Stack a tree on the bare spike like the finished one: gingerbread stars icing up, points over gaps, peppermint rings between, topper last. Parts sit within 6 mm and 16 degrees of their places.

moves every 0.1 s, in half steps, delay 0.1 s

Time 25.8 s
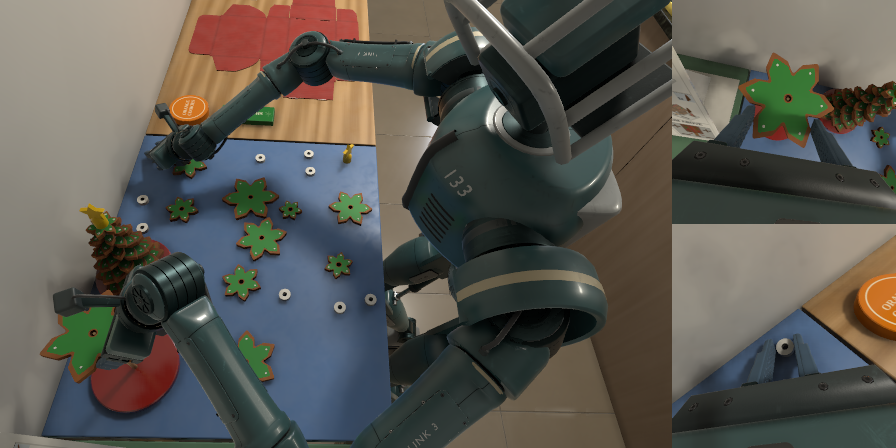C557 R397709436432560542552500586023e494643444 L425661303443582501502500600078e503645252

L500566500
L501584502
R500500500500500500492 L501592502
L503596500
L502596499
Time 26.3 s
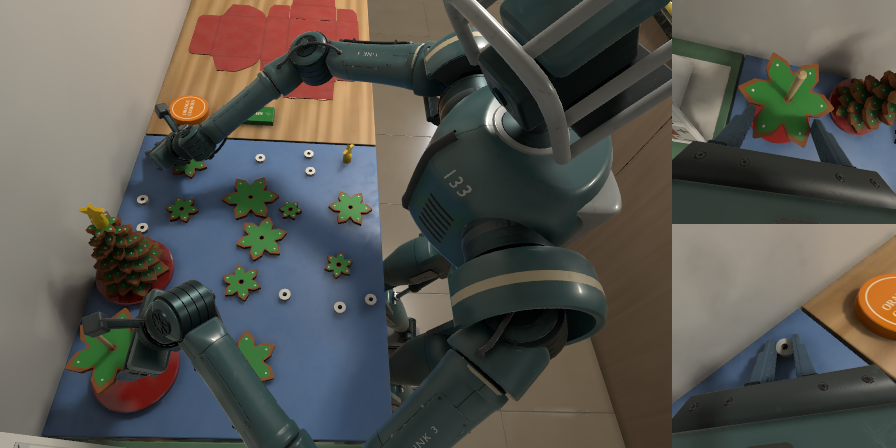C557 R397709436432560542552500586023e494643444 L425684303443582501502500600078e508655251

L502592499
L501584502
L501560502
L501538502
L501520502
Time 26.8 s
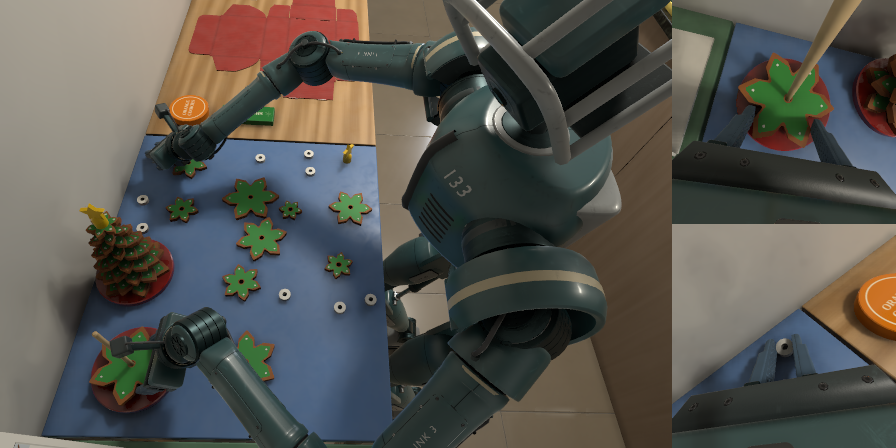C557 R397709436432560542552500586023e494643444 L425702302443582501502501600078e511661252

L501512502
hold
hold
R502484496 L501502502502500499517
R506466485500498500500
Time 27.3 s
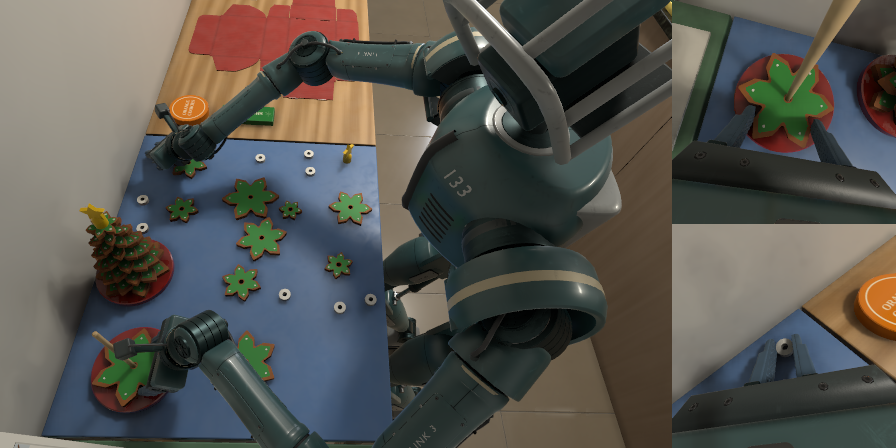C557 R397709436432560542552500586023e494643444 L425704302443582501502500600079e512662252

R513444463498494501500
R523434437500488500500e500456518
R530428413500480500500e501452517
R534432397499472498500e500454513 L502498499
R536436390500468500500 L512490498
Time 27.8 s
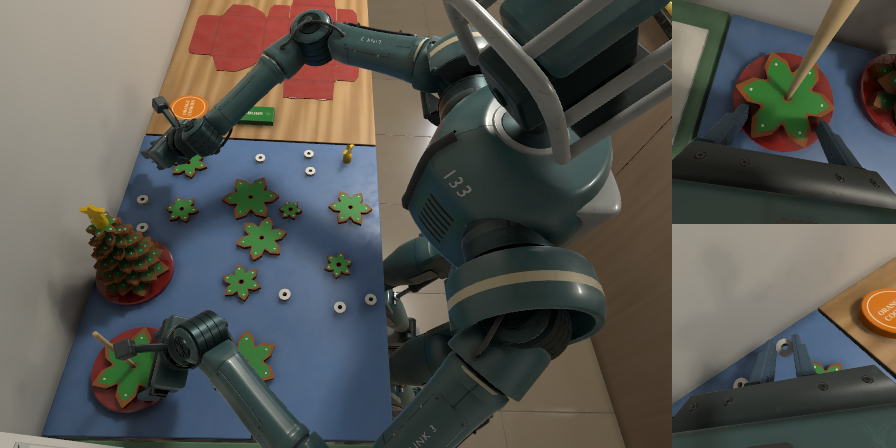C557 R403693421427560533541500591023e495634449 L425704303443582501502500600095e512663252

R538440386502466499500 L528478500500502500500
R537442381500462500500 L555466501500510500500
R537446379499460498500 L581464501500522500497
R536448377500458500500 L602466504500538500500
R536450374500456500500e488466476 L616472508500554500500e575450425
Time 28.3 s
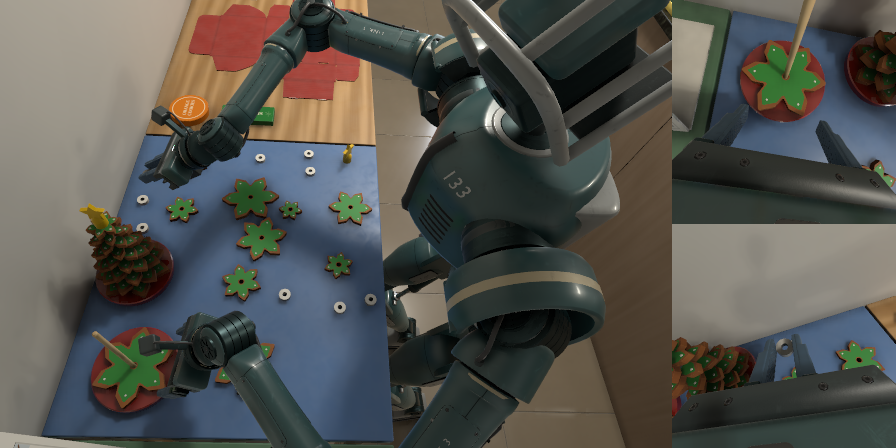C557 R414676387420560504505500600023e494625448 L442697303443582510517500599092e521658241

R536454374500456500500e487464469 L624478509500564500500e583434424
R535456375500456500500e486470465 L627484509500568500500
R534458371499456498500e484480456 L620490510502562499500
R529458369499456498500e485476450 L607492510502550499500
R525462370500458500500e485476445 L580496506502534499500
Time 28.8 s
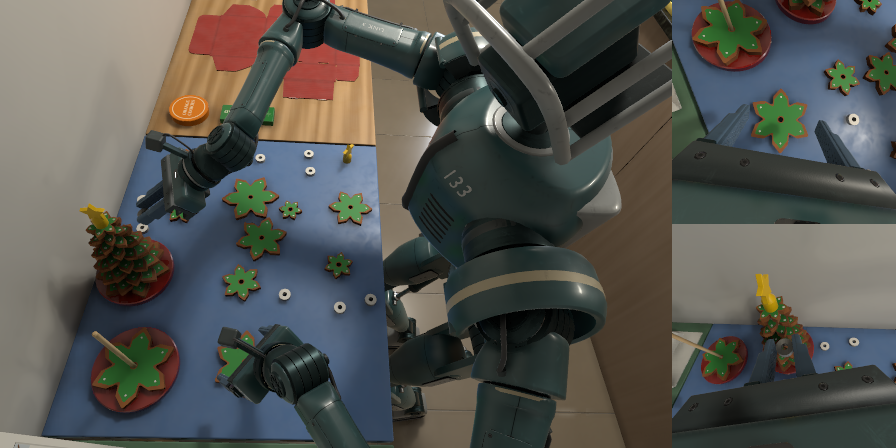C557 R423664353425561473466500594023e490617437 L473692306456582537565500576092e541642226

R524464369500460500500e485480435 L552498504500520500500
R517470369500462500500e486490426 L525500502500510500500
R510474370498466501500e488494416
R499480379498470501500e491498411
R490490394500476500500e497504414 L500498500
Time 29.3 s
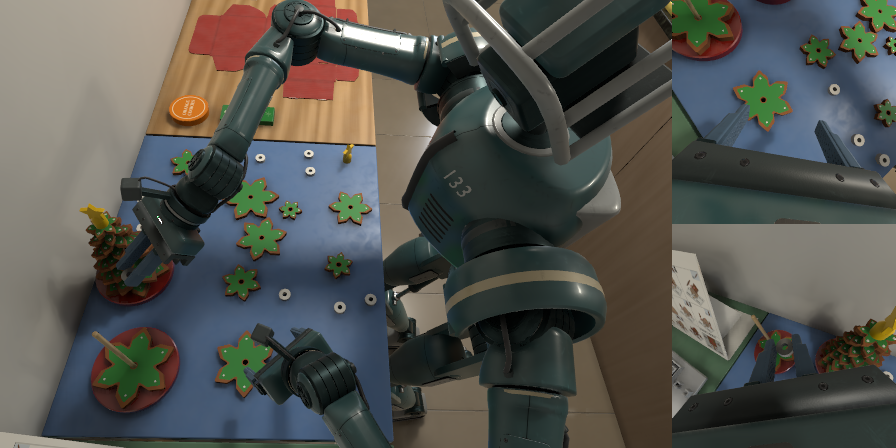C557 R427657322437560451439500579023e487614421 L480692307460582541572501570092e545638224

R484498427500484500500
R482504460498492501500 L500500500
R485504481498496501500
R491504489
R496502495
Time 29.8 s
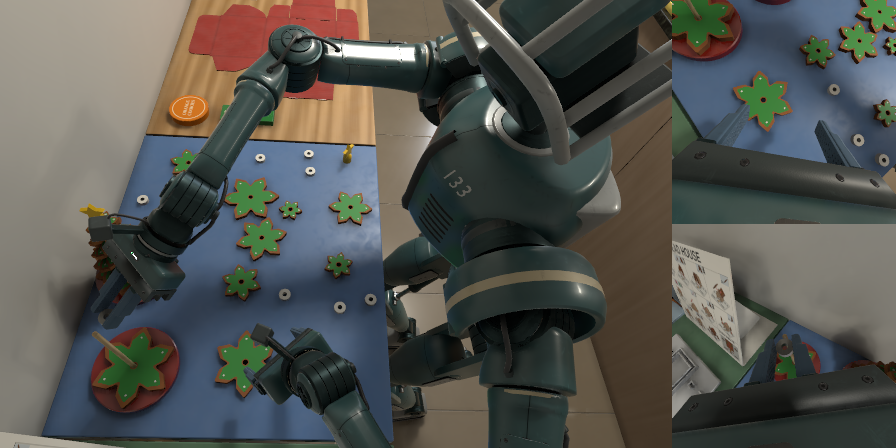C557 R423657308442560444431500572023e487616406 L480692307460582541572500570092e545638224

hold
hold
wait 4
R492502494
R485504489
R483504483
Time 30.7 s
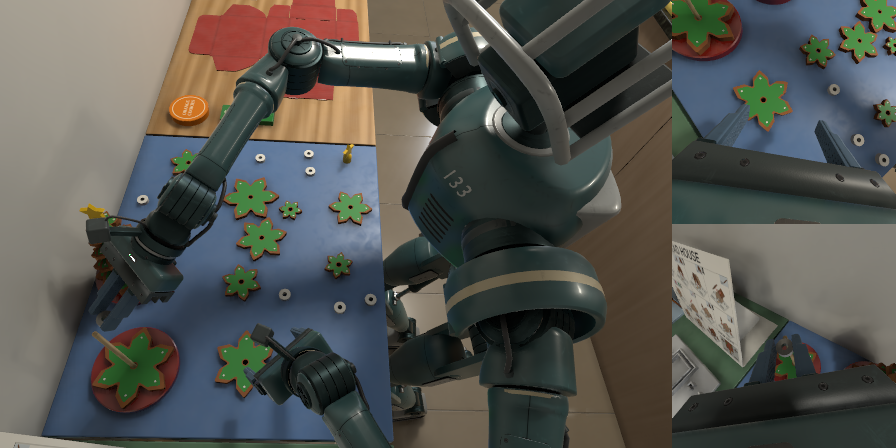C557 R422657307442560445431500572023e487617405 L480692307460582541572500570092e545638224

R483504486
R487502487
R491504492
R496510495
R497518500
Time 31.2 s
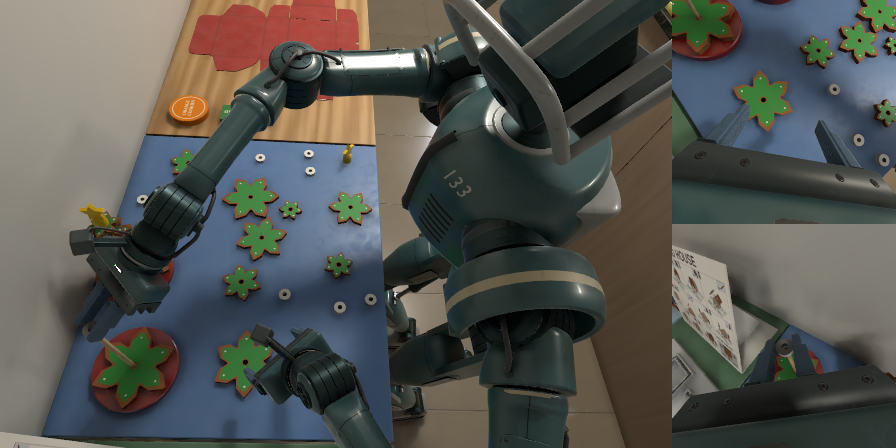C557 R419658303442560444431500572023e487619399 L480692306460582541572500570092e545638224

R498528501
R500540500
R500564500
R500586500
R501604502
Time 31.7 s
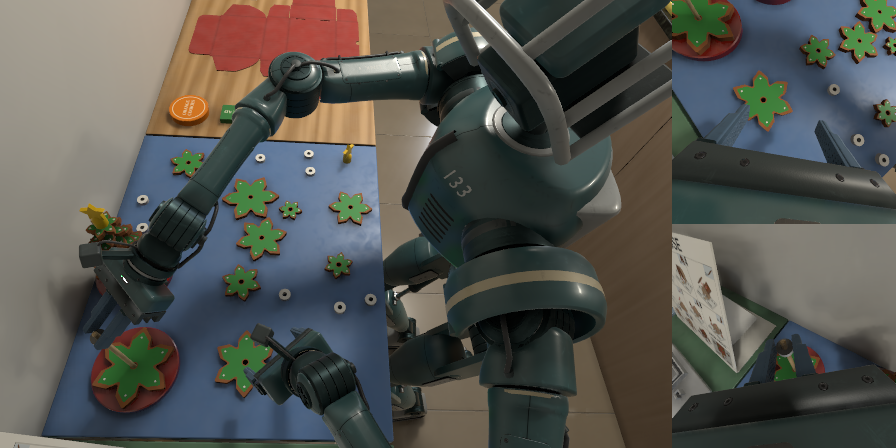C557 R418670303442560445431500572023e487627398 L480692306460582541572500570092e545638224

R502608499
R500610500
R501602502e515554477
R501578502
R500548500
